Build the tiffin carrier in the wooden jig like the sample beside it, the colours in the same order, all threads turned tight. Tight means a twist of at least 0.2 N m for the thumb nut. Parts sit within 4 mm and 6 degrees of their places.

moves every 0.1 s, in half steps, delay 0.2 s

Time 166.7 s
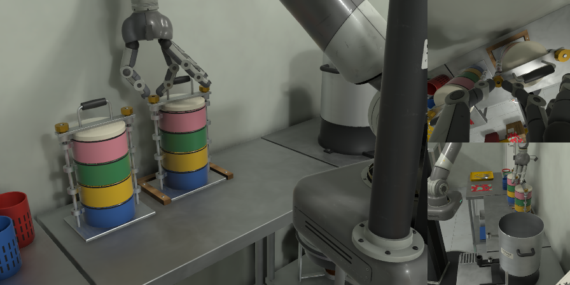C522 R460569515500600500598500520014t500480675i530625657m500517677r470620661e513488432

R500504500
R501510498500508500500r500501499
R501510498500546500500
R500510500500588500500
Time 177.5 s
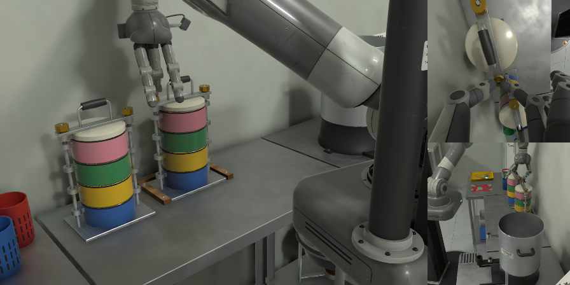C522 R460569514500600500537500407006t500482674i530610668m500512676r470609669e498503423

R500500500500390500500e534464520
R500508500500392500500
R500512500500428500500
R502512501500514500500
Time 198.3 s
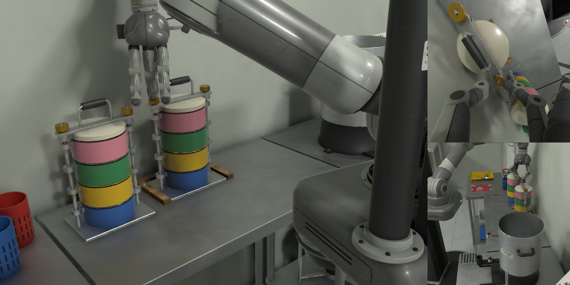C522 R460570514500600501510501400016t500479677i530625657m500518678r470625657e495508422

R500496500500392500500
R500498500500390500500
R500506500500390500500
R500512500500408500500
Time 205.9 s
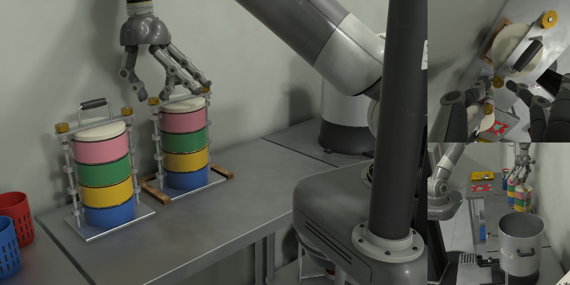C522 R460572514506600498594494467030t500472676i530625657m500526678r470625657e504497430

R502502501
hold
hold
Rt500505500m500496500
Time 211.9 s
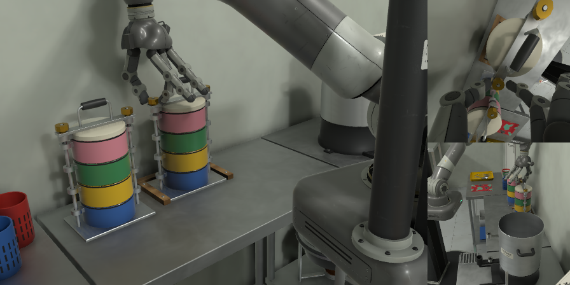C522 R460574514505600497588494452030t500472676i530622659m500525678r470623659e502499429

Rt500504500i500503497m500496500r500502498
hold
Rt500504500m500496500
Rt500499500i500503497m500496500
Rt500499500m500500501
Rt500507498i500502498m500491497r500501499
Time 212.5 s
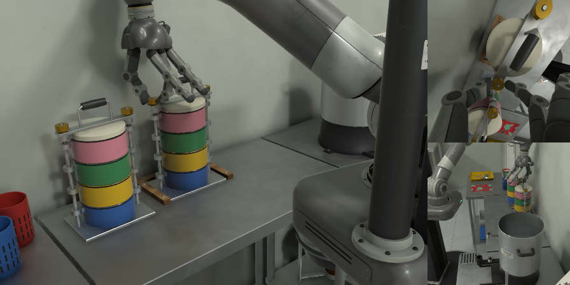C522 R460574514505600497587494452024t500475676i530621660m500522678r470622660e502499429

Rt500515495i500498501m500480492r500498502
Rt500520492i500495504m500473487r500494505
R500500500500510500500t500518493i500493505r500492506
R502500501500526500500t500518493i500495504m500473488r500492506
R502500501500536500500i500497502r500494505
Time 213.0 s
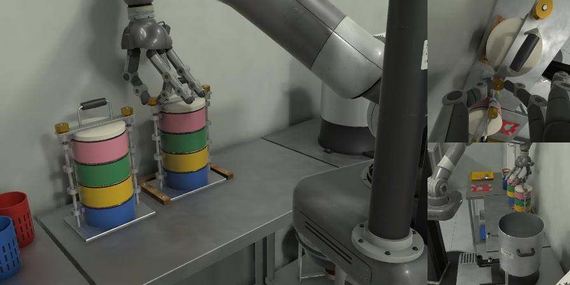C522 R460574514505600497587494451019t500477675i530614666m500520677r470618663e502499429

R502500501500540500500r500493505
R502500501500530500500i500499500r500496503
R500500500500514500500
hold
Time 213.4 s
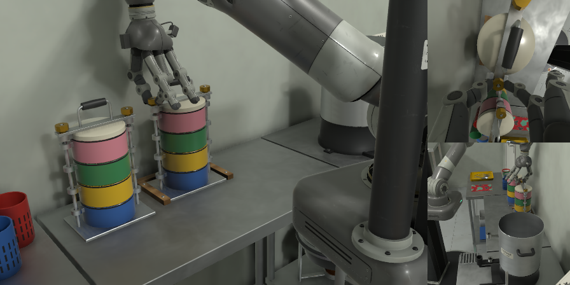C522 R460574515504600496571494430019t500477675i530606671m500519677r470609670e499502428

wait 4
R500502500
hold
hold
R500502500500520500500
R500502500500540500500
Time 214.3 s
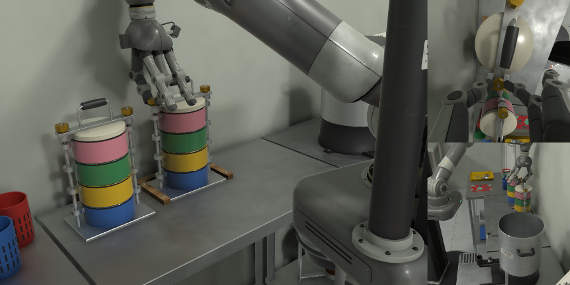C522 R460574515504600496569494428019t500477675i530602674m500519677r470608671e499502428

R500502500500546500500
R500502500500546500500
R502500501500546500500
R500502500500542500500
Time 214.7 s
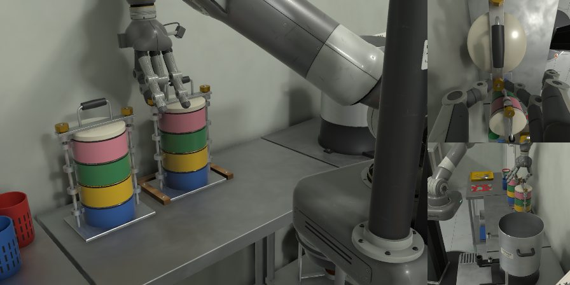C522 R460574514503600495550494414019t500477675i530602674m500519677r470608671e497505427

R500502500500526500500
hold
hold
R500500500500520500500
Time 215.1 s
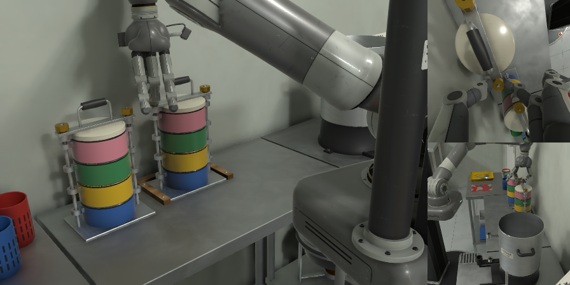C522 R460574514501600495524495403019t500477675i530602674m500519677r470608671e494509426

R500500500500538500500
R500502500500528500500
hold
hold
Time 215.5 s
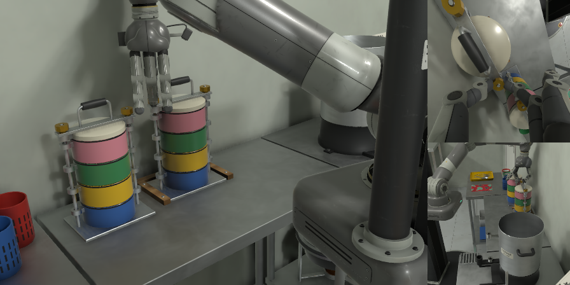C522 R460574514501600495509495401019t500477675i530602674m500519677r470608671e493511426

Rt500514495i500505497m500480492
Rt500505499i500502499m500493498
Rt500499500i500501500m500501500
Rt500498500i500499500m500502500
Rt500497500m500502500
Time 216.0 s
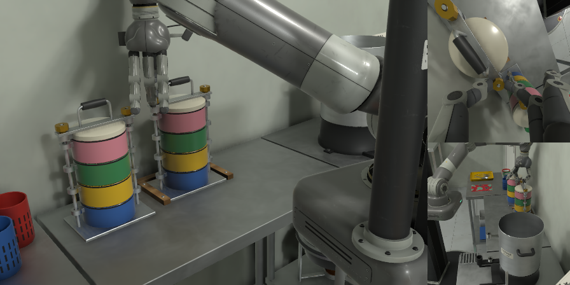C522 R460574514500600495505495400019t500477675i530602674m500520677r470608671e493511425

R500500500i500497502
Rt500498500i500501500m500502500r500503498
Rt500499500i500508495m500502500r500506496
R502500501500494500500t500499500i500515490m500502500r500507495
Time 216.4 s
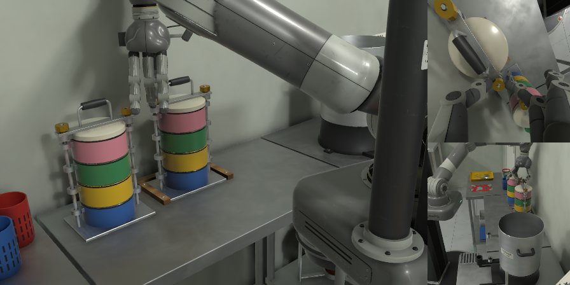C522 R460574514500600494505494400025t500474675i530601674m500522677r470608671e493511425

R500500500500464500500i500511492m500502500r500506495
R500498500500432500500t500499500i500515489r500506496
R502498501500418500500r500505496
R502500501500416500500i500508493
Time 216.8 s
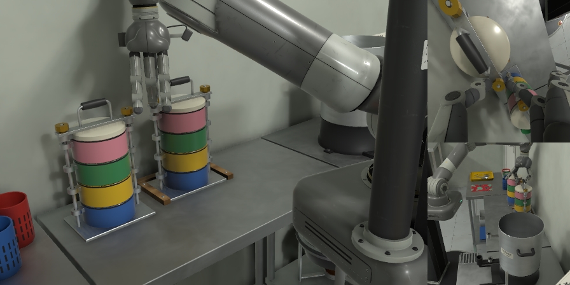C522 R460575515501600494511494401028t500473675i530610669m500524677r470613667e494510426

R500500500500416500500i500505496r500508493
R498500499500424500500i500505496r500507494e520476506
R500498500500460500500
R500498500500496500500i500505496
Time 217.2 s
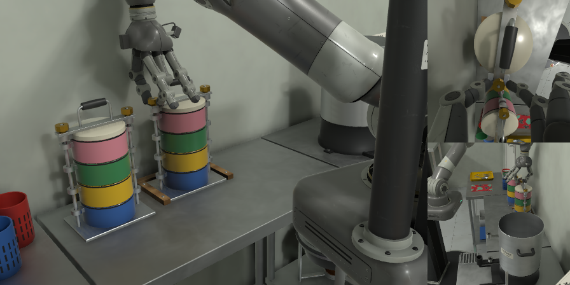C522 R460574515504600496573494432030t500472675i530617663m500525678r470619662e500502428

hold
hold
Rt500503500m500497500
Rt500504500i500501499m500496500
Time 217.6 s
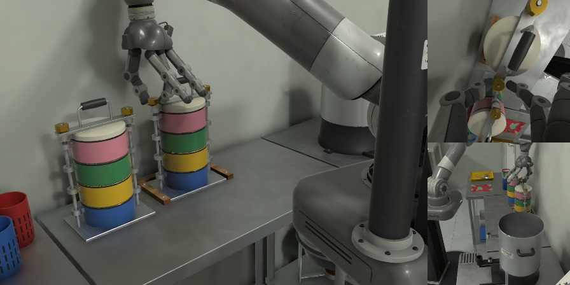C522 R460574515505600497583494445030t500472675i530623658m500525678r470625657e501500429

hold
Rt500504500m500496500
Rt500499500m500501500
Rt500506498i500497502m500490497r500498501
Rt500513495i500493506m500480492r500495504
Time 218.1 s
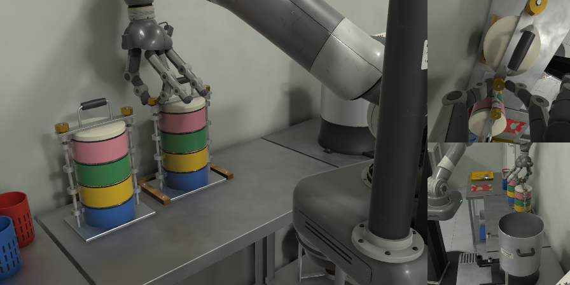C522 R460574515505600497583494444023t500476676i530625657m500522678r470625657e501500429

Rt500518493i500493506m500473488r500493506
R500500500500504500500i500492506r500492506
R501500498500522500500t500518493i500492506m500474488r500492506
R501498498500540500500i500492506m500474489r500492506
R501498498500548500500i500492505r500492505
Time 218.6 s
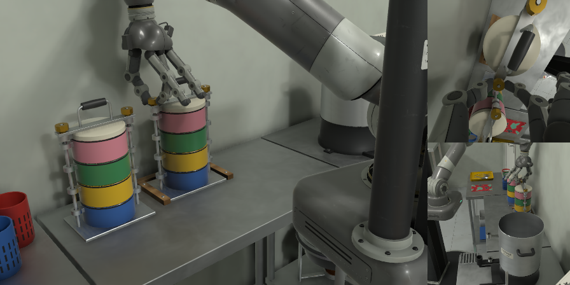C522 R460574515505600497582494443019t500477675i530617663m500520677r470617663e500501429

R501498498500548500500i500492505r500492505
R503498499500548500500i500492505r500492505
R502500501500546500500i500492505r500492505
R502498501500530500500
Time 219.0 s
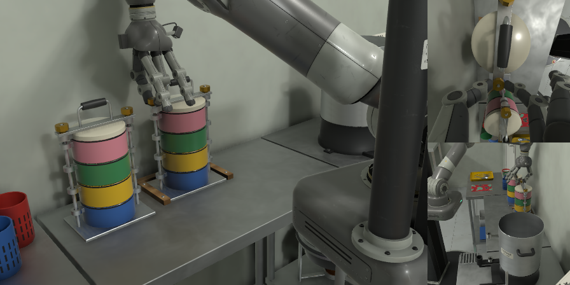C522 R460574514503600495559494419019t500477675i530607670m500519677r470607670e498504427

hold
hold
hold
hold
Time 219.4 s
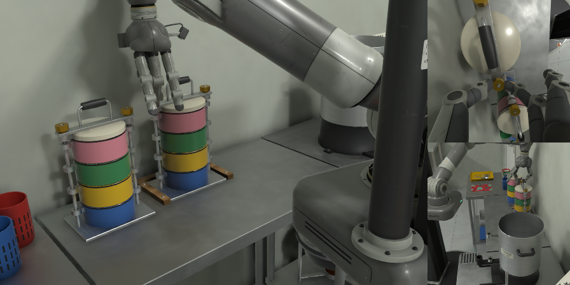C522 R460574514502600495539494408019t500477675i530599675m500519677r470600675e496507427

hold
R503498499
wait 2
R503498499500520500500
R503498499500540500500
R503498499500548500500
R501498498500544500500
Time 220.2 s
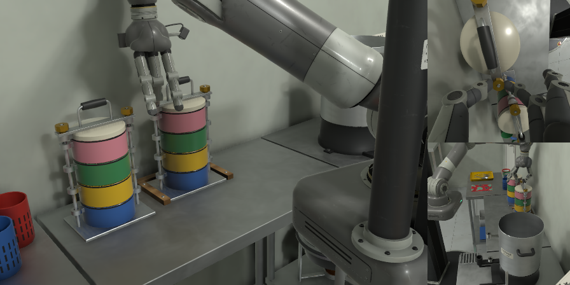C522 R460574514502600495535494406019t500477675i530599675m500519677r470599675e495507426

R501498498500528500500
hold
R501498498
hold
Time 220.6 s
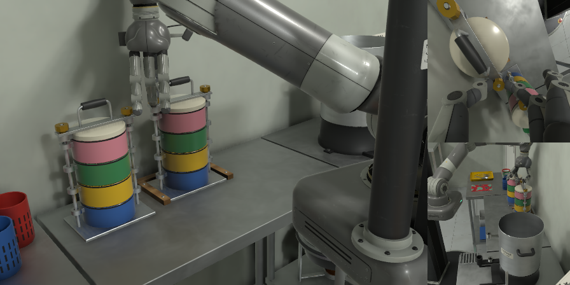C522 R460574515500600495507495400020t500477675i530599675m500520677r470599675e493511425

Rt500514495m500480492
Rt500505499m500493498
Rt500499500m500501500
Rt500498500m500502500
Rt500497500m500503500
Rm500503500
Rt500498499
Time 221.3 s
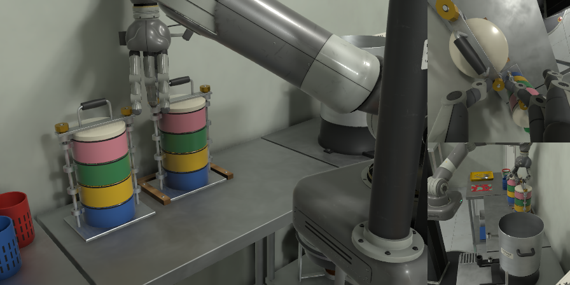C522 R460574514500600495506495400023t500475676i530599675m500522678r470599675e493511425

hold
Ri500503498m500501500r500503498
Rt500499500i500514492m500502500r500514491
Rt500499501i500519487r500519488
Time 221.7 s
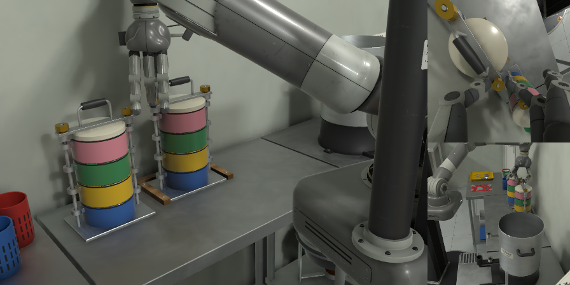C522 R460574514500600495505495400029t500472675i530599675m500525678r470599675e493511425

Ri500517488r500516489
R500498500i500509492r500511491
R500494500i500509493r500505496
R500488500i500508493r500507494
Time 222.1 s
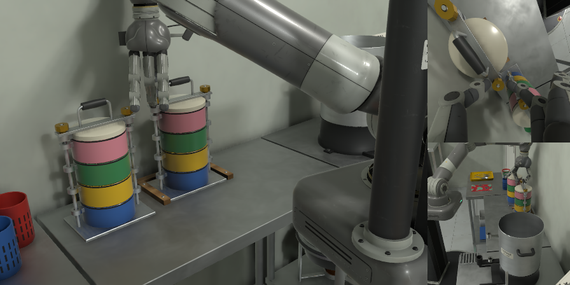C522 R460574514500600495505495400032t500471676i530616665m500526678r470618663e493511425

R502472501i500508493
R502454501500496500500i500505496r500505496
R506438506500478500500
R515434510500456500500
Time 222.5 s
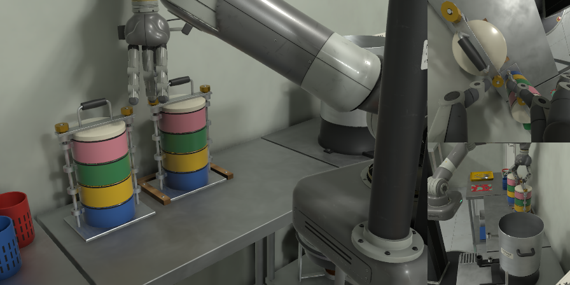C522 R460569514500600495506495400032t500471676i530623659m500527678r470623659e494510426

R533450524500446500500
R548472537500444500500
R557490546502446501500
R561498548502446501500
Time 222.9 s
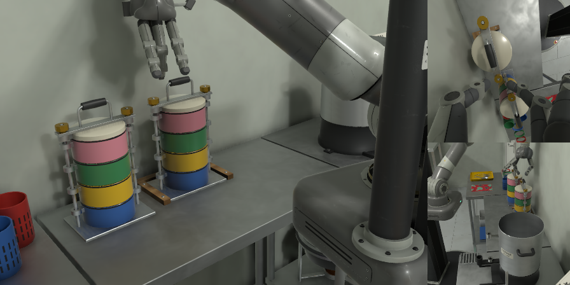C522 R465557518502600495538495408032t500471676i530624657m500527678r470625657e501500430

R562500546501444498500
R561500548501444498500
R559504547500446500500
R555512542500446500500
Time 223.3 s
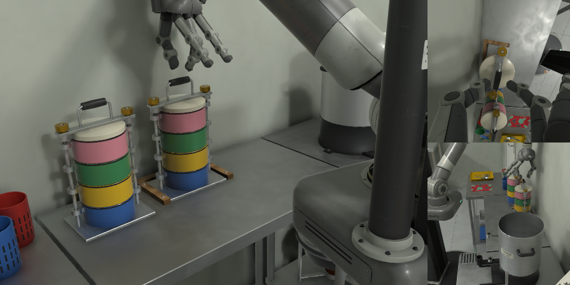C522 R478557529504600497574495433032t500471676i530624657m500527678r470625657e509493437

R540536530499446497500
R523556517499454497500
R510554507501474498500
R504540502
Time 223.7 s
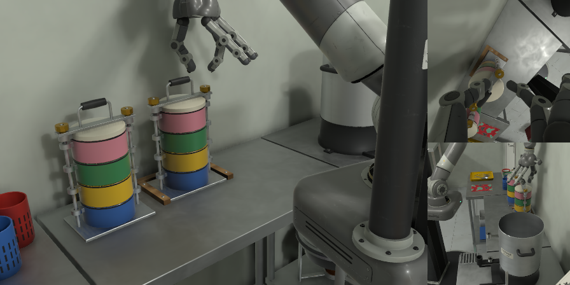C522 R489563537506600498595494468032t500471676i530625657m500527678r470625657e515489444

R500520500502500501500
hold
hold
R501500498
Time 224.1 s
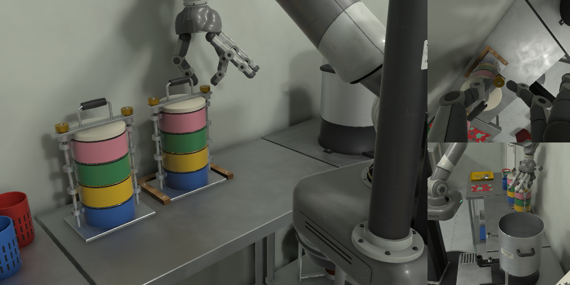C522 R489570537506600499597494476032t500471676i530625657m500527678r470625657e514490445

hold
R500502500t500501500
R502510496500502500500t500504499i500498502m500495499r500498502
R503518495500506500500t500501500i500500499m500501500r500500499
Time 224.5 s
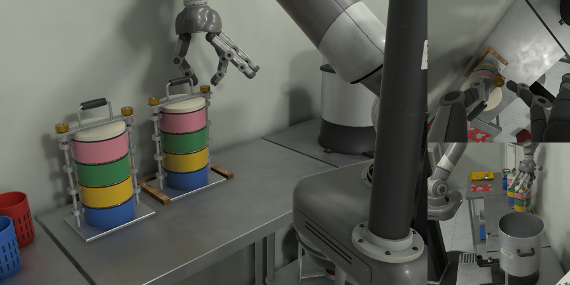C522 R490570537506600499597494475032t500471676i530625657m500527678r470625657e514490444

R502518496500510500500m500500501
R501514498500512500500m500501501
R502508501500508500500i500503497r500503497
Ri500503497r500503497
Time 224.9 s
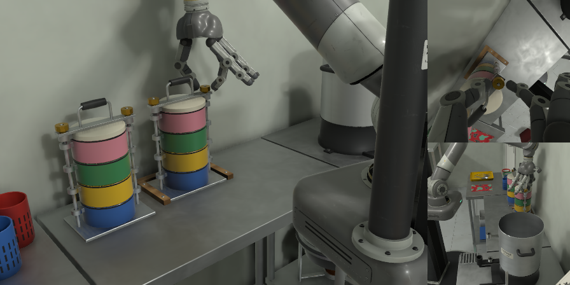C522 R490573537506600498595494470030t500473676i530621661m500526678r470621660e513490444

Ri500503497r500503497
hold
Ri500503497r500503497
Ri500506494r500506495
R498500499
R498502499r500505496
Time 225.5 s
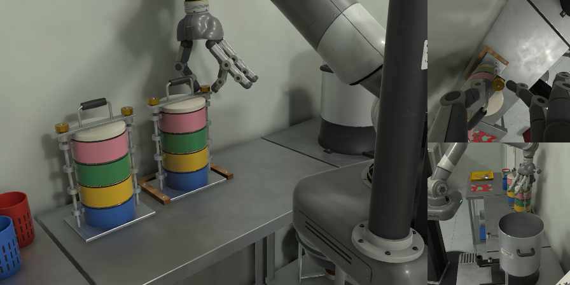C522 R490574537506600498594494468030t500472676i530618663m500526678r470618663e513491444

Rr500503497
hold
hold
Rt500505500m500494500
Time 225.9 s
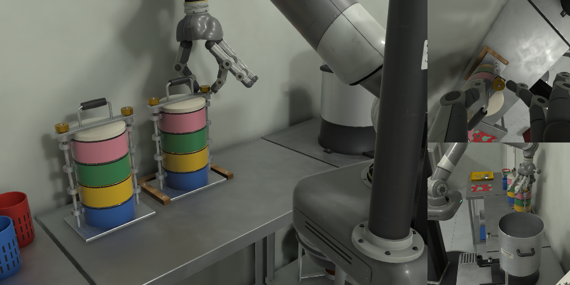C522 R490574537506600498594494468030t500472676i530619662m500526678r470623658e513491444

hold
Rt500505500m500494500
Rt500502500m500499500
Rt500507498i500504496m500488496r500497502
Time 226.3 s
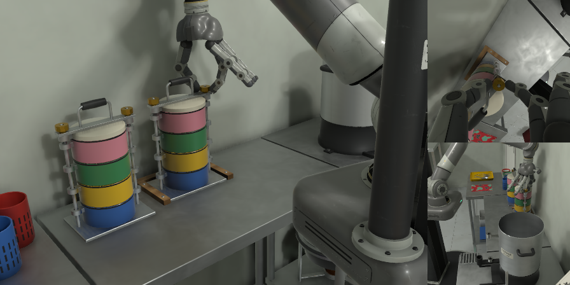C522 R490574537505600498594494468024t500475676i530619662m500522679r470625657e513491444

Rt500514495i500501499m500478491r500493506
Rt500519492i500497502m500470486r500493506
Ri500495504r500492506
Rt500519493i500495504m500470487r500492506
Ri500497502r500492506
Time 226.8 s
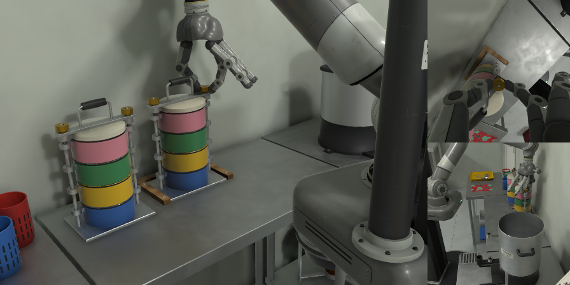C522 R490574537505600498594494468019t500477676i530615665m500520678r470619661e513491444

Rr500492505
Ri500498501r500492505
Ri500497502r500492505
R500498500500508500500i500496502r500492505
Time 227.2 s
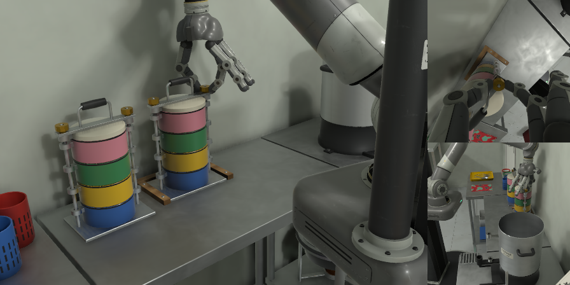C522 R490574537505600498594494468019t500478675i530609669m500520678r470610668e513491444

R502496501500524500500i500496502r500492504e486512497
R502496501500534500500
R502496501500538500500i500496502
R502496501500538500500t500519492i500495502r500497501
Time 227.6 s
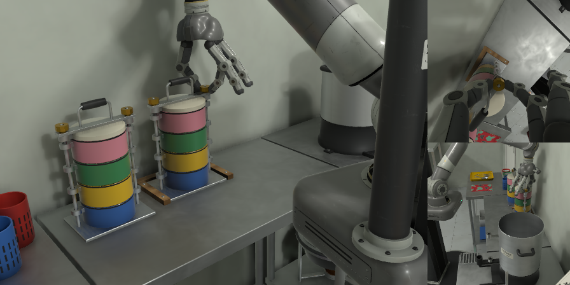C522 R490574537505600498591494460019t500478676i530605672m500520678r470600674e511492443

R502498501500536500500
R502496501500528500500i500495502
R503496499500514500500i500495502
hold
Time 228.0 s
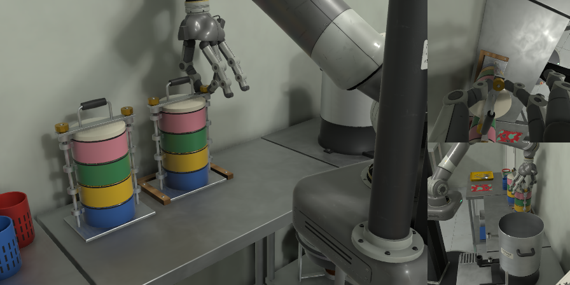C522 R490574537505600496576494436019t500478676i530599674m500519678r470595676e508495443

hold
R502498501500518500500
R502498501500534500500
R501496498500540500500
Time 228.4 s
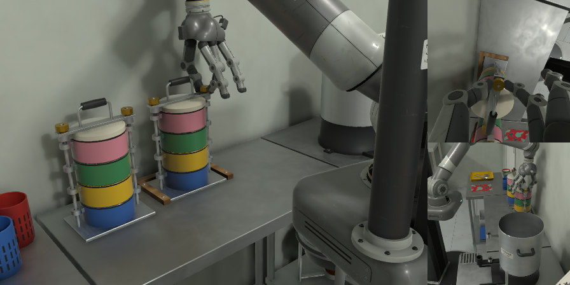C522 R490574537504600496572494431018t500477676i530595676m500519678r470595676e507496443

R501498498500542500500
R503498499500540500500
R502496501500536500500
R500496500500524500500
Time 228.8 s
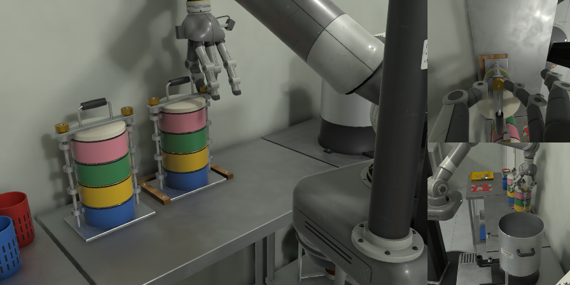C522 R490574537503600495554494416018t500477676i530595676m500519678r470595676e504499443

hold
R501498498
hold
R501496498500504500500
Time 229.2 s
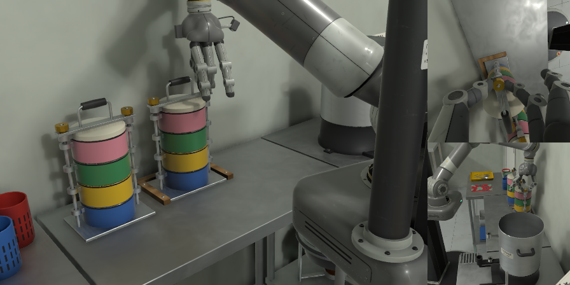C522 R490574537502600495534494406018t500477676i530595676m500519678r470595676e502501442

R501498498500518500500
R500498500500534500500
R500498500500540500500
R501498498500538500500
R501496498500524500500
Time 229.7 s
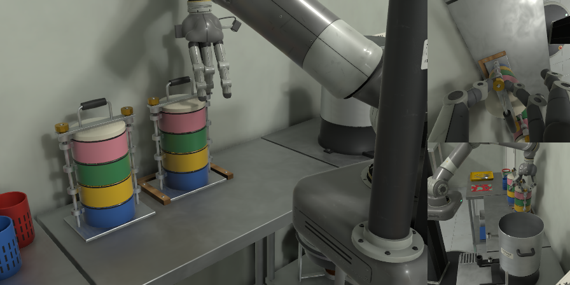C522 R490574537502600495521494403018t500478676i530595676m500519678r470595676e501503442

hold
R502498501
hold
Rt500514495m500478491
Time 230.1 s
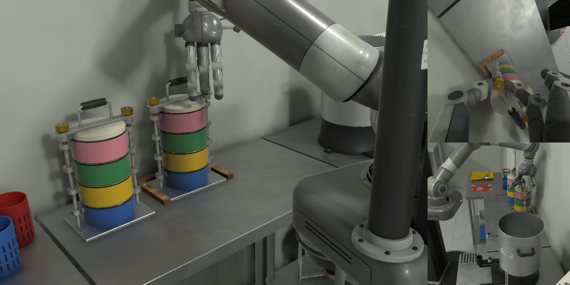C522 R490574536501600494504494400018t500478676i530595676m500519678r470595676e499505442

Rt500505498m500492497
Rt500499500m500501500
Rt500498500m500502500
Rt500497500m500502500
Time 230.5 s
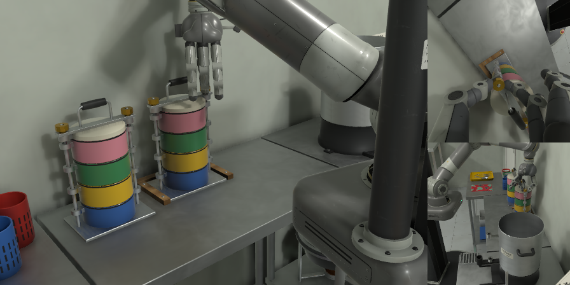C522 R490574537501600494504494400021t500477676i530595676m500521679r470595676e499505442

Rt500496500m500503500
Rt500496500i500514493m500504499r500514493
Rt500498500i500517491r500520489
Ri500517490r500522486
Ri500516489r500516489
R500500500500494500500i500513490r500511492
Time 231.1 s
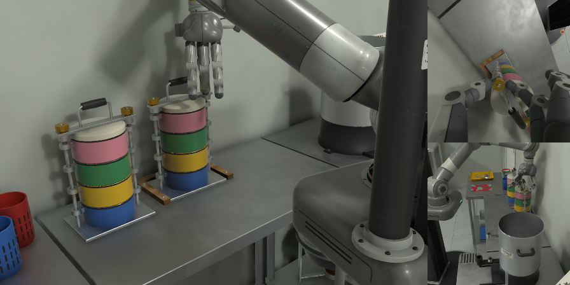C522 R490574537501600494504494400030t500472676i530606671m500525678r470606670e499505442

R501500498500462500500i500509493r500506495
R501500498500426500500
R501498498500412500500i500502498r500502498
R498498499500410500500r500503497
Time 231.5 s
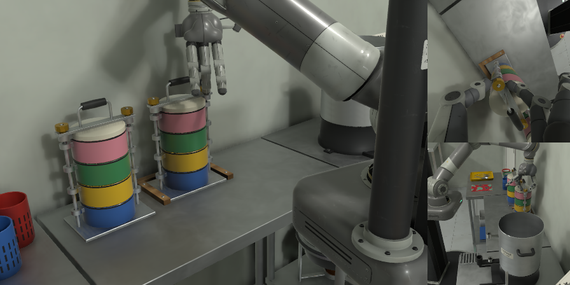C522 R490574537501600494509494401031t500472676i530621660m500526678r470623659e500503442

R498498499500410500500i500501499
R500498500500418500500i500504496
R500500500500456500500r500504496
R500500500500496500500i500504497
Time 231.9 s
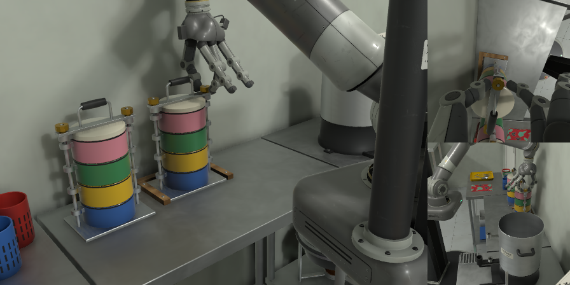C522 R490574536505600496576494435031t500472676i530622660m500526678r470622659e508495443

hold
Ri500502498
hold
hold
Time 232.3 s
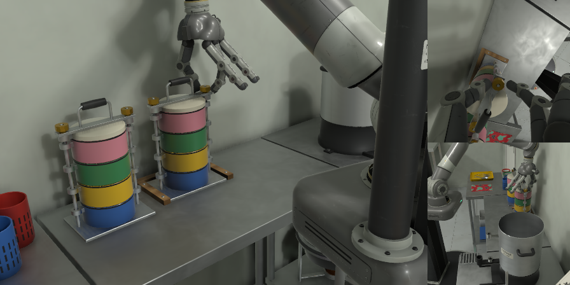C522 R490574536505600497586494449031t500472676i530624657m500526678r470622659e510493443

Rt500505500m500495500r500503497
hold
Rt500505500m500495500
Rt500499500m500495500r500503497
Rm500495500
